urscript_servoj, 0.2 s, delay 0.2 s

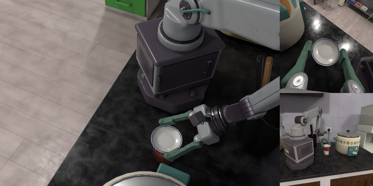R joints -10 62 135 -78 50 20, 227 -124 950, -21 -79 -57, -97 25 1, 79. Camera 508 -306 1609, -54 20 -82, 34 94 0
servoj([-0.1743, 1.0806, 2.3608, -1.3546, 0.8676, 0.3500])
rq_move(53)

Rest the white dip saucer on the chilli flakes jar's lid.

servoj([-0.1754, 1.0806, 2.3625, -1.3561, 0.8659, 0.3534])
rq_move(0)
